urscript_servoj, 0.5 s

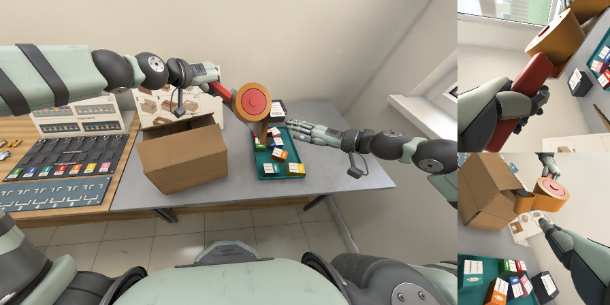R joints 98 97 96 127 39 -18 -91, 427 -269 200, 29 30 -91, 63 65 42, 24, tips 46 87 62, 22 120 82, 3 129 86, -15 122 82. L joints 147 24 38 101 -3 -5 -77, 579 10 330, 61 -18 -77, -20 91 -37, 0, tips 44 -50 90, 17 -30 91, 4 -21 67, -7 -18 64. Torso joints 650. Base. Head -4 54. Camera 127 -7 594, 59 -4 -81, -7 -100 0
servoj([1.7134, 1.6875, 1.6758, 2.2225, 0.6847, -0.3116, -1.5803]) # right
rq_move(178) # right
set_thumb([0.046, 0.087, 0.062]) # right
set_index([0.022, 0.120, 0.082]) # right
set_middle([0.003, 0.129, 0.086]) # right
set_ring([-0.015, 0.122, 0.082]) # right
servoj([2.5628, 0.4141, 0.6626, 1.7605, -0.0544, -0.0910, -1.3417]) # left
rq_move(255) # left
set_thumb([0.044, -0.050, 0.090]) # left
set_index([0.017, -0.030, 0.091]) # left
set_middle([0.004, -0.021, 0.067]) # left
set_ring([-0.007, -0.018, 0.064]) # left
set_torso([0.650])
set_base([0.000, 0.000, 0.0000])
set_head([-0.0691, 0.9346])

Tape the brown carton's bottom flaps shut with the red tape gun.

servoj([1.6749, 1.6802, 1.7488, 2.2178, 0.7041, -0.3244, -1.5592]) # right
rq_move(177) # right
servoj([2.5728, 0.4164, 0.6714, 1.7431, -0.0501, -0.1173, -1.3206]) # left
set_thumb([0.043, -0.061, 0.082]) # left
set_index([0.017, -0.029, 0.091]) # left
set_middle([0.004, -0.022, 0.063]) # left
set_ring([-0.007, -0.018, 0.059]) # left
set_torso([0.611])
set_base([0.000, 0.000, 0.0002])
